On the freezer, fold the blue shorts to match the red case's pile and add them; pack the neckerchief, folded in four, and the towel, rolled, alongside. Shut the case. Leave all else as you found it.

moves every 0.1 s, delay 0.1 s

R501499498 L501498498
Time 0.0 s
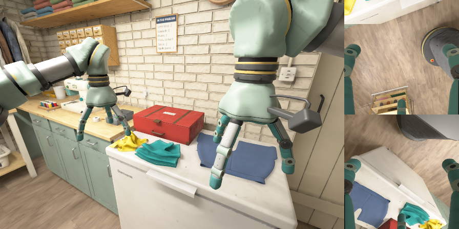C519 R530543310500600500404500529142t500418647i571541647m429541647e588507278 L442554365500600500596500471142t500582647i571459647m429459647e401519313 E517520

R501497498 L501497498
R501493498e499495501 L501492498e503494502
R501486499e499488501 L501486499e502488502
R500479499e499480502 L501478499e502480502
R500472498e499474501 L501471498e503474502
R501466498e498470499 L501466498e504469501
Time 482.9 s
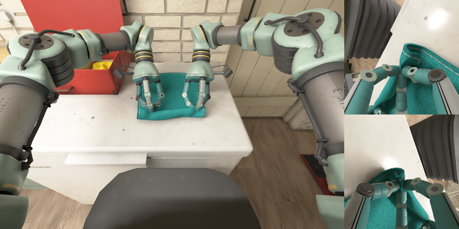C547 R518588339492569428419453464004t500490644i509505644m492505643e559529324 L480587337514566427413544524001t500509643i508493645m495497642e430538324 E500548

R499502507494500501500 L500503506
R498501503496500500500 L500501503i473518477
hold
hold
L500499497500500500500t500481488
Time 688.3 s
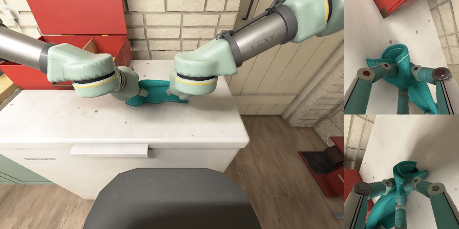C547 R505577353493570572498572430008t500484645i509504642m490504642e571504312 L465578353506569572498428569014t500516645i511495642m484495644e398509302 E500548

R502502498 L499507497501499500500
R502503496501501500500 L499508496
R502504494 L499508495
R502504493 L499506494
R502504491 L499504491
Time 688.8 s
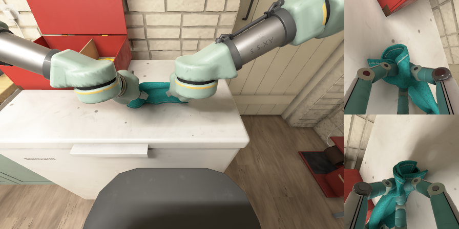C547 R505578352493569572498572431008t500484645i509504642m490504642e571505312 L465581352506569573497427569014t500516645i511495642m484495644e398511304 E500548

R502503488 L499503488
R502503486 L499502486
R502503485499500500500 L499502486499499500500
R502504486 L499502486
R502505487498500500500 L499502487498499500500
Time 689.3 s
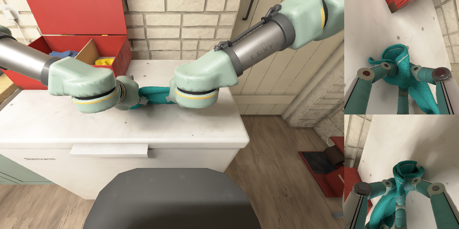C547 R504580348493569572498572431008t500484645i509504642m490504642e569505313 L465582348506569572497428569014t500516645i511495642m484495644e399511304 E500548

R502506488498501500500 L499503488
R502506488498501500500e496501501 L499504488498500500500
R502507488497501500500 L499504489498500500500
R502507488497500499500 L499504489497500500500e501499500
R502506489496500499500 L499503489496499500500e501498500
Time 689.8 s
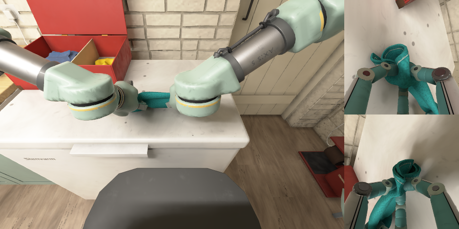C547 R505582343493571570498570429008t500484645i509504642m490504642e568505313 L465584343507571570497430571014t500516645i511495642m484495644e399511304 E500548

R502506490495500500500 L500503490494499500500
R502505491494500500500 L500503491494499500500
R502504493495500500500 L499502493495499501500m530513480
hold
R502500497498501500500
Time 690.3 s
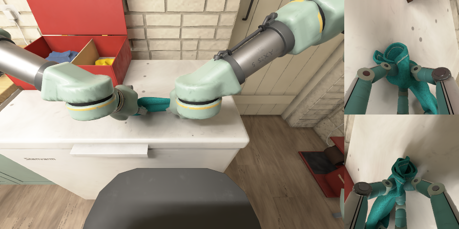C547 R505585340492575565498566424008t500484645i509504642m490504642e569506314 L465586339506575565497435576013t500515644i511495642m484495644e399511304 E500548

L499499499499500500500
hold
hold
L499499499
R502500499499500499500 L499499499499499500500
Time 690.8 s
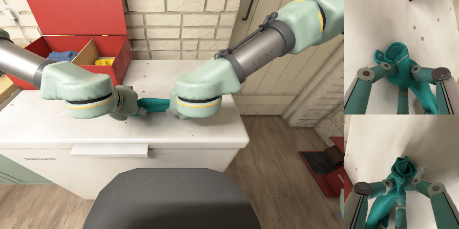C547 R505585339493576564498564423008t500484645i509504642m490504642e569506314 L465586339507576564498436577013t500515644i511495642m484495644e398511304 E500548

R502500500496500499500 L499499498496499500500
R502499500492500499500 L499499497492499500500
R502499500487500500500 L499499495488500501500
R502500500484500500500 L499499495484500501500
R502501501481500500500m525487482 L499500496482500501500
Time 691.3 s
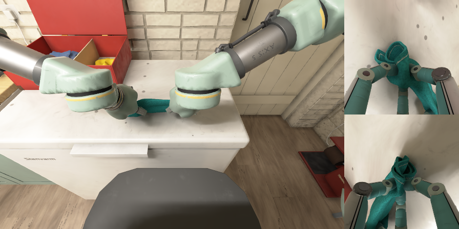C547 R505586339493581559499559419008t500484645i509505642m490504642e571507314 L465587338507581558498442581013t500515644i511494643m484494644e397511303 E500548

R502501502481500500500 L500500497481500500500t500479488
R502502502481500500500 L500502498481500500500
R502502501483500500500 L499502499483500500500i477514482
R502503501486500500500 L499502499486500500500
R502502501490500500500 L499501499490500500500i476514482
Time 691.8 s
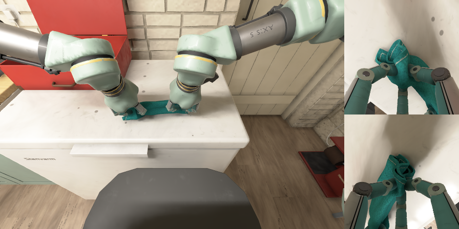C547 R505587339493593536499536407008t500485645i509505642m490505643e576511314 L465588336506593537499463593013t500514644i511493643m484494645e396512303 E500548

R501501500494500500500
Lm530515479
hold
L499499499499499500500
hold
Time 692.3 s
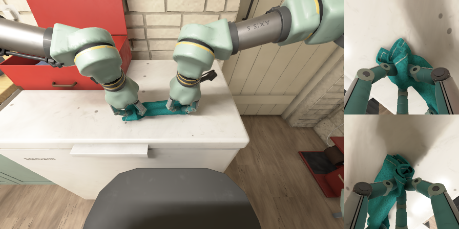C547 R504588340492596528500528404008t500485645i509505643m490505643e576513315 L465588336507596529499471596013t500514644i510493643m484494645e396513303 E500548

hold
R502499500
R503499501499500499500 L500499499499500500500
R503498502 L500498500
R502498504 L499498501498500500500
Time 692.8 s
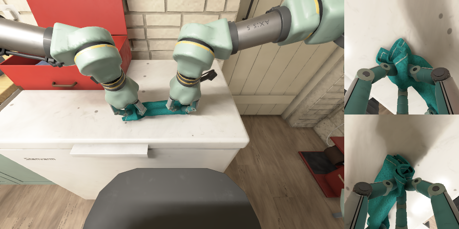C547 R505588340492596528500528404008t500485645i509505643m490505643e576513315 L465588336507596528499472596013t500514644i510493643m484494645e396513303 E500548

R502497505498500500500 L499497501
R502497505 L499497502498499501500e503497500
R502497505498501500500 L499497502498499501500
R502497505 L499497502
R502497504499501499500 L499497501
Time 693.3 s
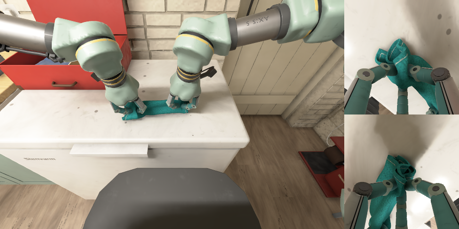C547 R505587342492596526500526403008t500486645i509505643m490505643e577513315 L465587337507596526499474597013t500514644i510493643m484494645e396512303 E500548

R502497503499500499500 L499498501499500500500
L499498500
R502498500499500500500
hold
hold
